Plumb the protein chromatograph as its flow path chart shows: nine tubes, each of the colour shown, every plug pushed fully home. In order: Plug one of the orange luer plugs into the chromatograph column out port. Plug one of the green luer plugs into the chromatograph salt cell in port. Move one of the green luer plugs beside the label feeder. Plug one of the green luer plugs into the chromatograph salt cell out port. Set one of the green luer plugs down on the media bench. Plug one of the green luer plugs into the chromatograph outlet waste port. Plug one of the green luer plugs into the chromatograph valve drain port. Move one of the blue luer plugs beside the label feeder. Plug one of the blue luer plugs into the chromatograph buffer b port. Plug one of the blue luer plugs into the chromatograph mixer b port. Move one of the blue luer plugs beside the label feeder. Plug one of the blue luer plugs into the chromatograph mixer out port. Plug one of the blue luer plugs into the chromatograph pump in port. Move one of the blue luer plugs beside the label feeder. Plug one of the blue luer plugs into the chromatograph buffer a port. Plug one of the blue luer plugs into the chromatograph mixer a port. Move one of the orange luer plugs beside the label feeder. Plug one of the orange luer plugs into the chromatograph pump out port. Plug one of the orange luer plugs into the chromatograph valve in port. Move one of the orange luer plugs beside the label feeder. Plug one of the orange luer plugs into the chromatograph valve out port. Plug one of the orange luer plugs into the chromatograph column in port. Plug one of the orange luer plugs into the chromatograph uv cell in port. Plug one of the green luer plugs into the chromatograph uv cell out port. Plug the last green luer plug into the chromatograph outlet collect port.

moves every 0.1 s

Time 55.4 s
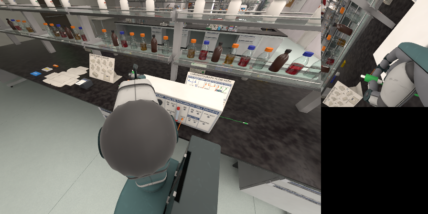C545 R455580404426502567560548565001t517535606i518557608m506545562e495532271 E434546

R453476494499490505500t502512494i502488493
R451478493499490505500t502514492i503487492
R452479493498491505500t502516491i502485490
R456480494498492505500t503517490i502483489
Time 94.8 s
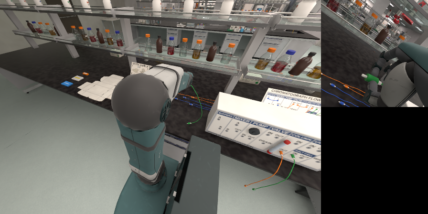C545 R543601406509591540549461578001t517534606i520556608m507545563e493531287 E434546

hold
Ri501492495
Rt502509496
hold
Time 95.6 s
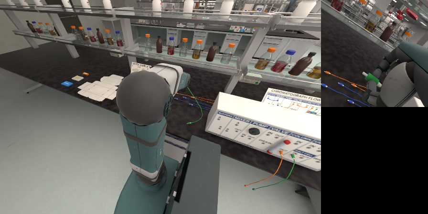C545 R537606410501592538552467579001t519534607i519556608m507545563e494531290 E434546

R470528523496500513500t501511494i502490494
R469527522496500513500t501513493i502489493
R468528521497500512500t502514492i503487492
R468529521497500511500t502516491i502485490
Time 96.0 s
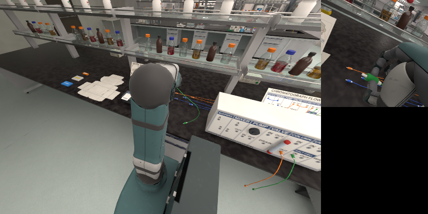C545 R524618419484593533557481580000t518535606i521556608m507545563e497533301 E434546

R469529521497501510500t503517491i500484489
R470529521498501509500t503518490i503483488
R470531521498501508500
R470532521499500508500
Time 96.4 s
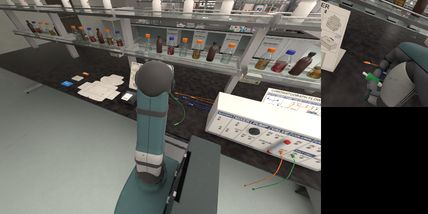C545 R511631427472591529559492580000t519535606i519556608m507545563e498537314 E434546

R471532520500500507500
R472532519500500507500
R472533518501500506500
R472534518502500506500
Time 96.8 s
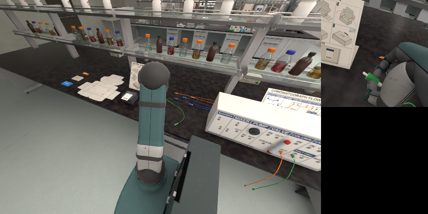C545 R499645435464588530560497580000t519535606i519556608m507545563e497543327 E434546

R473534518502500506500
R474534518502500505500
R475535517503500505500
R475536517504500505500
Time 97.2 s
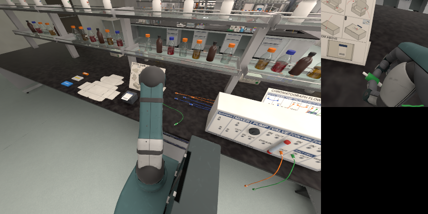C545 R488660443457584532560500580000t519535606i519556608m507545563e494552340 E434546

R474536517504499504500
R475536517504499504500
R475535518504500505500
R476535518503500505500
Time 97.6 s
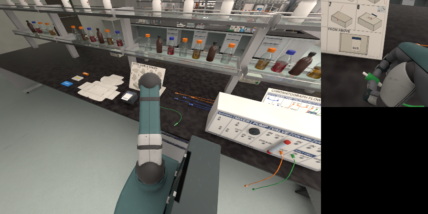C545 R477676451452580536559500580000t519535606i519556608m507545563e490565351 E434546

R476536517503499504500
R477536516502499503500
R478535515501498502500
R482529513501498501500
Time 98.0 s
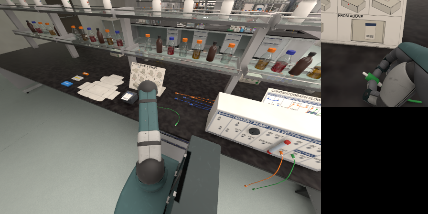C545 R468689457448577536558501582000t519535606i519556608m507545563e485580360 E434546

R486522510501498500500t502516491i504484489
R492513506t501508496i502492495
Rt500499500i500499500
R500501500t500497501i500502500
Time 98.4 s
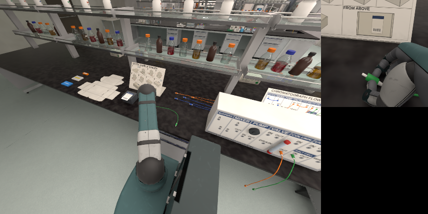C545 R464695460447577536556500583002t519534606i519557608m507545563e483587363 E434546

Rt500496501i499504500
Rt499493500i499509499m500499503
Rt499492501i499510499m500499507
Rt499498500i499506500m500498507
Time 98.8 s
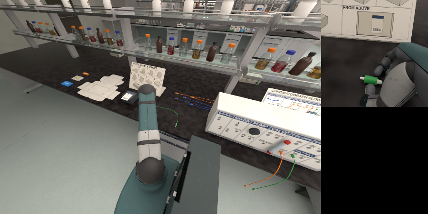C545 R464696460447577536556500583013t518526607i518566607m507544567e483587363 E434546

Ri499501500m500500506
Ri500499500m500500505
Ri500499500
hold
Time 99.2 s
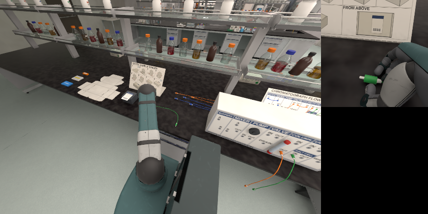C545 R464696460447577536556500583011t518528607i517566607m507543573e483587363 E434546

hold
R500496500
R500491500m500500501
R502489498
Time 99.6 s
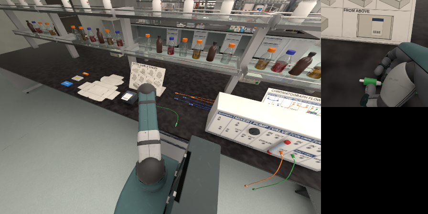C545 R464693460447577536556500583011t518528607i517566608m507543574e483585363 E434546

R507492495499500499500
R510494493499500498500
R511494492499500498500
R511494492498500498500
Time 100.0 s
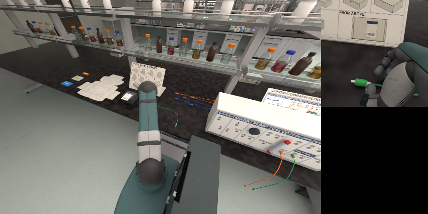C545 R468691457449578535556500583011t518528607i517566608m507543574e485581361 E434546

R511494493
R508496494499500499500
hold
hold
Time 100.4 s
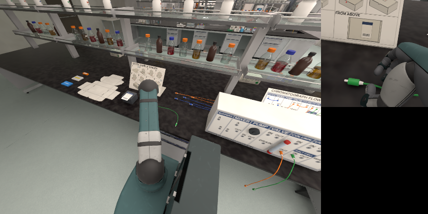C545 R471689455451580534557500582011t518528607i517566608m507543574e487578360 E434546

R500499500
R500489500
R500479500
R500476500
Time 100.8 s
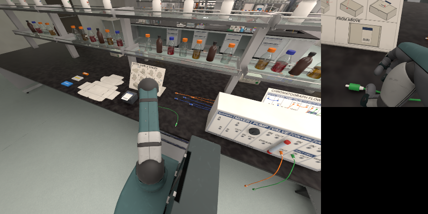C545 R471683455451580534557500582011t518528607i517566608m507543574e487575358 E434546

R500480500
R500488500
hold
hold
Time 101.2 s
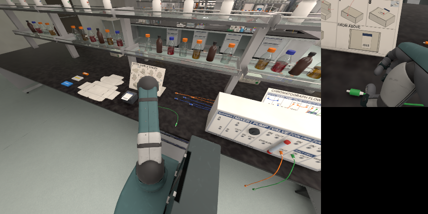C545 R471679455451580534557500582011t518528607i517566608m507543574e487571356 E434546

hold
B496500500
B485500501
B470500502
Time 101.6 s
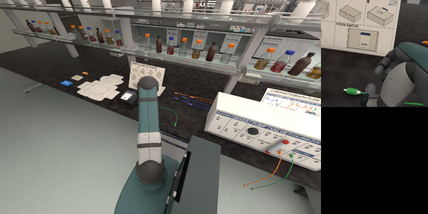C545 R472679454451580534557500582011t518528607i517566608m507543574e486571356 E434546

B456500503
B447500503
B444500504
B448500504
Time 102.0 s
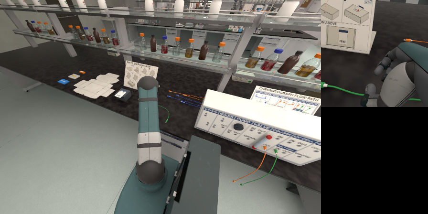C545 R471679455450580534557500582011t518528607i517566608m507543574e484571357 E434546

R499500500500500500500 B456500504
B469500503
B485500501
R499501501
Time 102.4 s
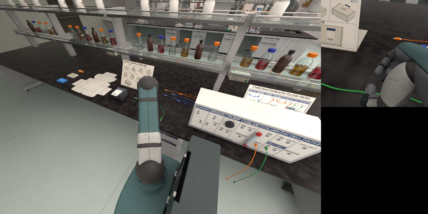C545 R470679455450580534557500582011t518528607i517566608m507543574e486571356 E434546

hold
hold
hold
hold
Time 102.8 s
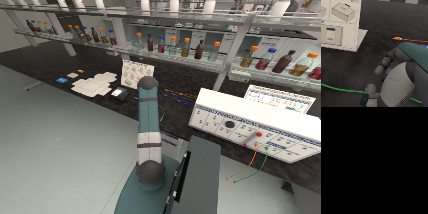C545 R471679455451580534557500582011t518528607i517566608m507543574e487571356 E434546

hold
R487498503500498500500
R473497506500496500500
R460496508500494500500
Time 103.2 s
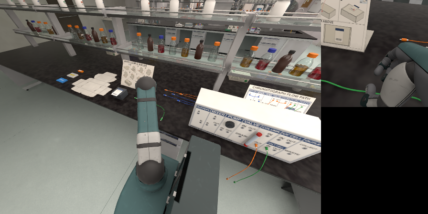C545 R464679456449580532553500585011t518528607i517566608m507543574e485572356 E434546

R453497511500493500500
R450502517500492500500
R453510522500493500500
R464520527500495500500
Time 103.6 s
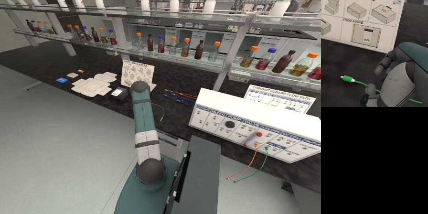C545 R444681464446580526544500590011t518528607i517566608m507543574e476579359 E434546

R477526528
R489525523
R497520517
R501511509
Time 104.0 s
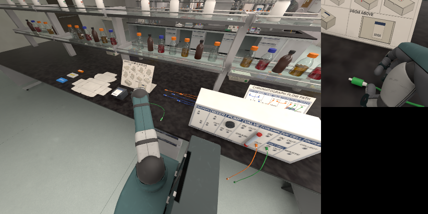C545 R439690473446580525543500590011t518528607i517566608m507543574e473595364 E434546

hold
hold
hold
R494503504500499500500
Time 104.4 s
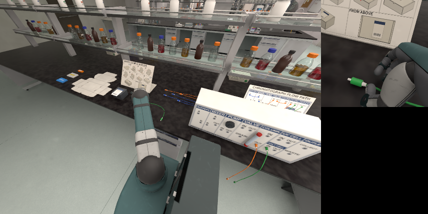C545 R439691473446580526543500590011t518528607i517566608m507543574e473597364 E434546

R487507507
R485511507500498500500
R487510506
R493509503
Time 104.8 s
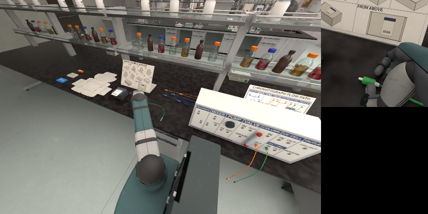C545 R433695476445580524541500591011t518528607i517566608m507543574e471604365 E434546

R498507501t500505500i501495500
R500504500
R500505499
R500505499500500500500i500495500
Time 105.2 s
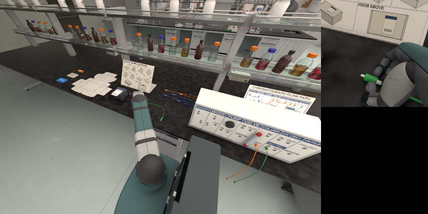C545 R433696476445580525541500591005t519532606i518562607m507543574e471606366 E434546

hold
Rt499502500i500495500
Rt499503500i500495500
Rt499499500i500500501
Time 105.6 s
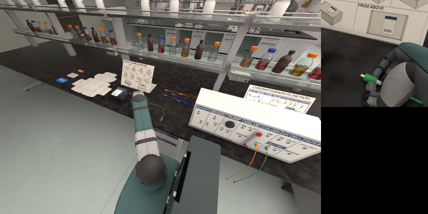C545 R433696476445580525541500591002t519533607i518558608m507543574e471606366 E434546

Rt499503498i500497498m500500499
Rt500507497i501494497m500500497
R500504499t500509496i502492496
Rm500500497
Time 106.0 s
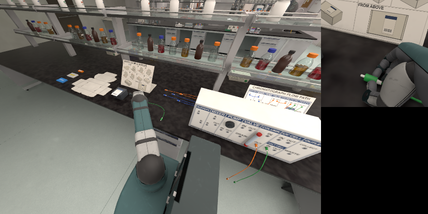C545 R433696476445580525541500591001t519534606i519557607m507543572e471606366 E434546

Rt500508496m500500497
R500502499t500510495i501491495m500500497
R501495498t501516492i502485491m500500497
R502485495500501501500t501517491i502484490m500500497
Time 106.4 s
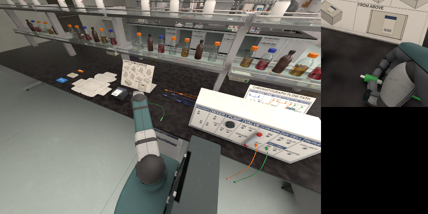C545 R433695475445580525541500591000t518535606i519557607m507543568e471605365 E434546

R501471487501502503500t502516491i503485491m500500497
R500464478502503505500t501512494i502488494m500500497
R498462470502503507500t501509496i501491495m500500497
R497462464502504508500t501511495i502490494
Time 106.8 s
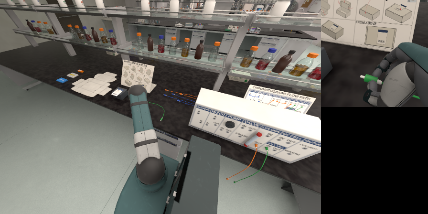C545 R433680466440574530545501589000t517535606i519557608m507543564e471587361 E434546

R496463459502504510500t502513493i503488493m500501498
R495465457502504511500t502514492i503486491
R494466457501504511500t502516491i503485490m500501499
R493466457501504511500t503518490i504483489
